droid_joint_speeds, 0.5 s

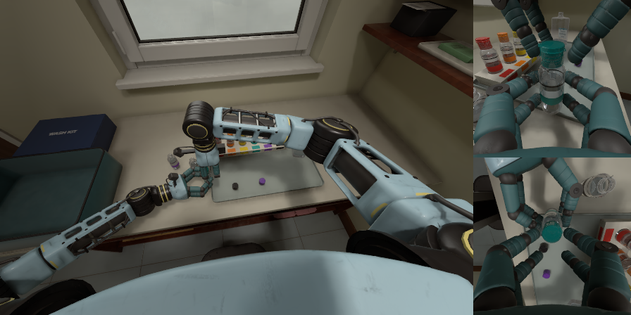R joints 70 11 -79 96 71 -98 81, 402 37 129, -1 0 -100, 100 1 -1, 30, tips 19 -23 131, 19 23 131, -19 21 131, -19 -21 131. L joints 10 56 -53 109 -28 24 155, 400 61 72, 34 -92 -19, -94 -35 0, 25, tips 19 20 130, 19 -21 131, -19 -21 130, -19 21 130. Torso joints 695. Base. Head -8 56. Camera 124 -9 603, 55 -8 -83, -14 -99 0

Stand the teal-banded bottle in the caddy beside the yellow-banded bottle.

[0.16, -0.08, -0.15, -0.17, 0.13, 0.15, -2.06, 0.73, 0.000, 0.000, 0.000, 0.000, 0.000, 0.000, 0.000, 0.002, 0.000, 0.000, -0.002, 0.000, 0.00, 0.00, 0.00, 0.00, 0.00, 0.00, 0.00, 0.91, 0.000, 0.000, 0.000, 0.000, 0.000, 0.000, 0.000, 0.000, 0.000, 0.000, 0.000, 0.000, 0.001, 0.000, 0.000, 0.000, 0.00, 0.00]
